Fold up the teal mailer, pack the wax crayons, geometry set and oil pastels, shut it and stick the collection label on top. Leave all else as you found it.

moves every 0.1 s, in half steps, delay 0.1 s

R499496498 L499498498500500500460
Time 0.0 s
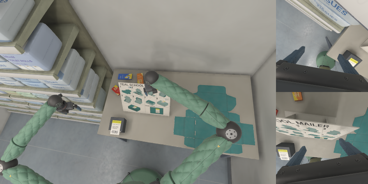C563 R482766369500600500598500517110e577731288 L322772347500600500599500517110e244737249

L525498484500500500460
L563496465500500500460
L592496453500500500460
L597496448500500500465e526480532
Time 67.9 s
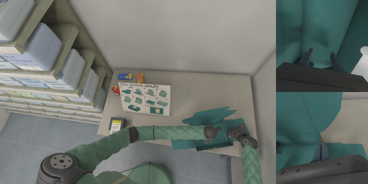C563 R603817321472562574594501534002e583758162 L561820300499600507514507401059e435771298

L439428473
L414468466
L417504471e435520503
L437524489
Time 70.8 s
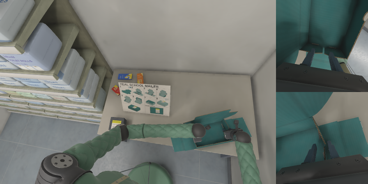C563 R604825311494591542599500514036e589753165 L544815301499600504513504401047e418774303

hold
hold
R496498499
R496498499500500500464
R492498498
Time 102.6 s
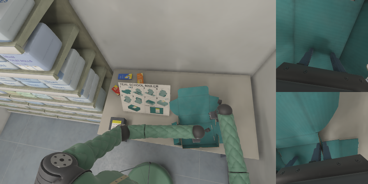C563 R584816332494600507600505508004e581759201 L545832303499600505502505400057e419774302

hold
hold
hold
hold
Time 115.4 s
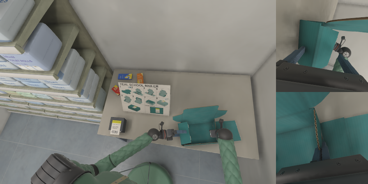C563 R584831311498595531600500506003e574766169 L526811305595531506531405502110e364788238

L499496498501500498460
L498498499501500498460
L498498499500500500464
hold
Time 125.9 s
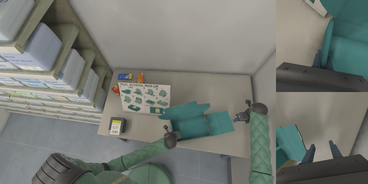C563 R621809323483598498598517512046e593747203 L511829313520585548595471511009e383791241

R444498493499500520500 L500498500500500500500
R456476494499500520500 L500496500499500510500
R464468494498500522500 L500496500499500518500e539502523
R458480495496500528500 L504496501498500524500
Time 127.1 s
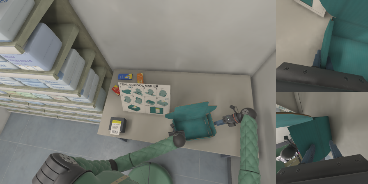C563 R583810319423563491563577507046e584755205 L512829313495589545599500511009e396791246

R448514492503500474500
R462520494505500450500
R472524496512502435500
R482528499519506431500
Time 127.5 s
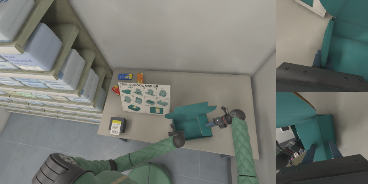C563 R571815317439579493579561509046e586755198 L512830313495589545599499511009e395791246

R489534503531510438500
R492538508544510446500
R495542509554510453500
R495544511561510459500
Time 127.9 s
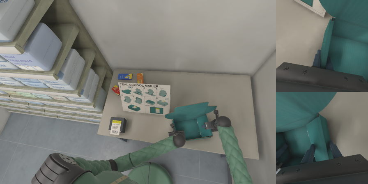C563 R569822318477596518597521513047e587756185 L512829313495589545599500512009e396791246

R495538509550506470500 L498496499502500499500
R495518505527502485500 L498496499
R497506503
hold
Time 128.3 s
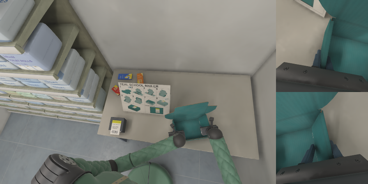C563 R568827320495589545599500512048e581760171 L512829313494589545599500512009e396791246

hold
R516500502500500500490
R530500504500500500490
R528496504500502500460
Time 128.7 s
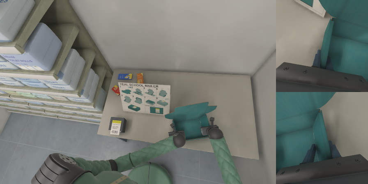C563 R570828320494589545599500512038e582760171 L512829313495589545599500512009e396791246

R512492501501500498462
R504490501501500498500
R504490501
R500490500
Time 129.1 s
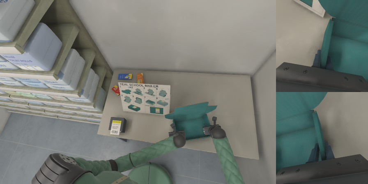C563 R573827320493589545599501512016e583759171 L513829313496589546599499512009e396791246

R498492499
hold
hold
hold
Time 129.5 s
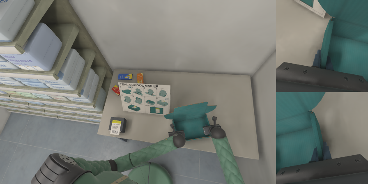C563 R573827320495589545599499512009e583759171 L512829313495589546599499512009e396791246

R496508499499500502507 L498500499500500500507
R496520499501500502500 L498502499
R496522501506500502500 L499506502504502501500
R495520503508500500500 L499508504508502500500
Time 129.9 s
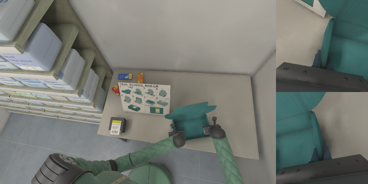C563 R573829321494589546599500512009e582760171 L512830313495589545599500512010e396791246

R495524503510502501507 L498514506510502501500
R497526503510502501500 L498518506512500501500
R497526503
R495524503 L499518504508502500500
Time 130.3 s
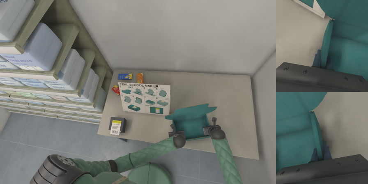C563 R573829321495587548599500512010e581760171 L512830314495588547599500512010e397790246

R496516501504500501500 L499512502504502499500
R497508497498500499500 L500506500500502500500
R497502497496500499500 L498500499498502499500
R497496497496500499500 L499496498497502497507
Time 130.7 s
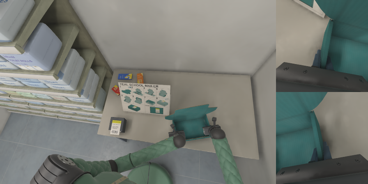C563 R573830321495588546599499512009e582760171 L512830314494588546599500512010e397791246

R495494496 L499494498
hold
hold
L497496497
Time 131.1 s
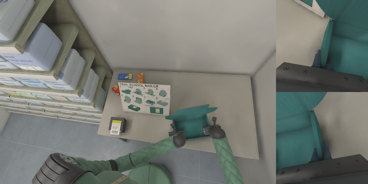C563 R573830320495589545599499512009e582760171 L512830314495589545599499512010e396791245

L499496498500500500500
hold
L500498500
hold
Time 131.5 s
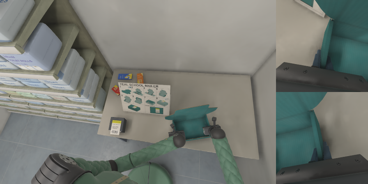C563 R573829320495589545599499512009e582760171 L512829313495589545599500512010e396791245

hold
hold
Re474522503
Re448540500
R496498501e435548501
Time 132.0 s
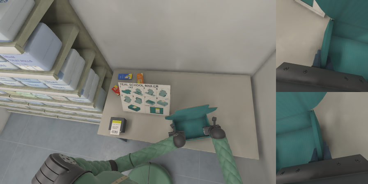C563 R573829320495589545599499512009e580761171 L512829313495589545599500512010e396791245

Re431550504
R496498499500502500500e428548507
Re423546508
Re422544514
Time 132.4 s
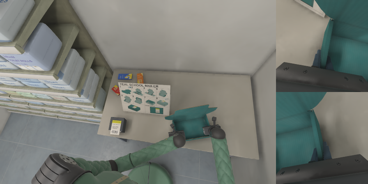C563 R573829320495589545599500513009e567771170 L512829313495589545599500512010e397791245

Re421542518
Re418540521
Re416538525
Re420534526
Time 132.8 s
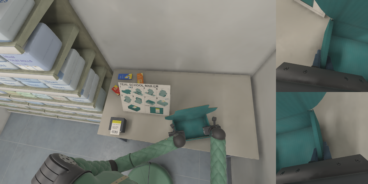C563 R573829320495589545599500512009e550779172 L512829313494589546599500512010e397791245

Re444522522
hold
hold
R498496499502502501540 L500496500500502500540
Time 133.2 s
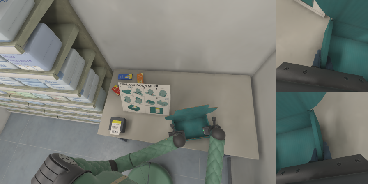C563 R573829320495589545599500512009e540784175 L512829313495589546599500512010e397791245

R498486499498502501540 L499486498498500499540
R500448492476500498540 L497444489490500497540e513500506
R504406485454498494540 L493402481480500497540e518498503
R513386483446488492538 L477388479475500493537e513498491
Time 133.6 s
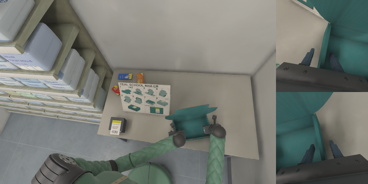C563 R573823319496593535599500512049e541783177 L512822312496591542599499512061e397791245

R521390485452476493500 L457398476473498486500e496500476
R528414489472458496500 L424434475473496478500
R533434494489442501500 L394464479474492472500
R534450497499434504500 L375482493480490474500
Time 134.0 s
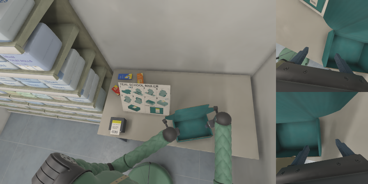C563 R578804317496600508594501534087e558775190 L501805307507597523598489514088e394791240

R535456499505434505500 L375484509485488479500e410492459
R535460501507432506500 L377484533491488489500
R534462503507434506500e558458510 L386484552497488497500
R536460504505434504500e553458512 L389486563499486502500
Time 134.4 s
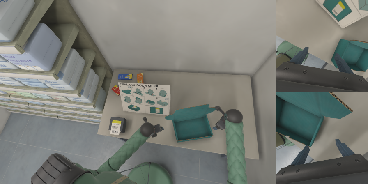C563 R585795317488599508566502575087e574766190 L476801311518597515595479524088e374789229

R535462501505434505500 L389486565501484504500
R535460499507434506500 L387484564503484505500
R534458497507434506500 L387482564503486505500e452492524
R534458497507434506500 L385482564500486506500e452490530
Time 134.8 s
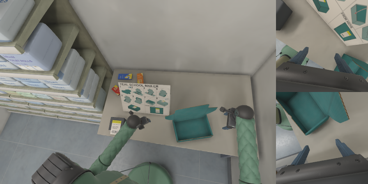C563 R593788318481598504524500597087e585757192 L453798325514597518592481534088e362787230

R532462498505440504500 L387484564500486506500e459490530
R521474499503462503500 L386486566503484505500e461490529
R504488499502486501500 L393486566503486505500e463492529
R496496499 L392486570501486504500e467490537
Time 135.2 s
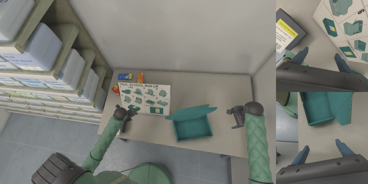C563 R599782317478597500489497599087e593749194 L429795339509598519588483544088e351785234

L397488573499486504500e474490543
L397492580496486505500e481492555
L405494584495486505500e486494565
L410496587493486502500e491494572
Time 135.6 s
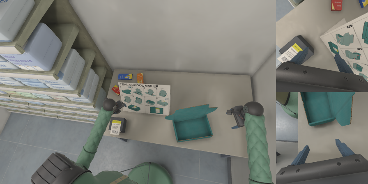C563 R599782317478598500489497599087e594748194 L408793355504598518584487552088e345783242

L411498592493486502500e492492576
L413498592491486502500e492488581
L419500592491486502500
L429506599491488502500
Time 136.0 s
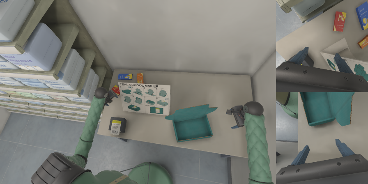C563 R599782318478598500489497599087e594749194 L390794374501599512579491561088e342781256

L446516606491490502500
L474528609491494502500
L498538607492496500500
L512538599494498500500
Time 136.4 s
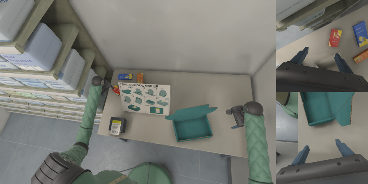C563 R599782317478598500489497599087e594748193 L381799397500600505575497567088e344778275

L518534579496498501500
L517524559496500501500
L511514534498500499500
L505504512
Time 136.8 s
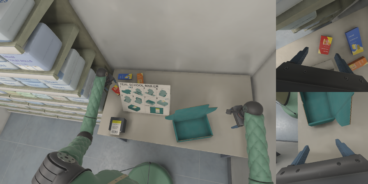C563 R599782318478598500489497599087e594748193 L383806413500600499574500567088e351774292

hold
hold
L502498499
hold
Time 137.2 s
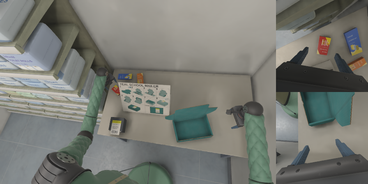C563 R599781317478598500489497599087e594748193 L384806414501600500574499568088e351774293

hold
R501498498 L501496498
R501498496 L502496499
hold
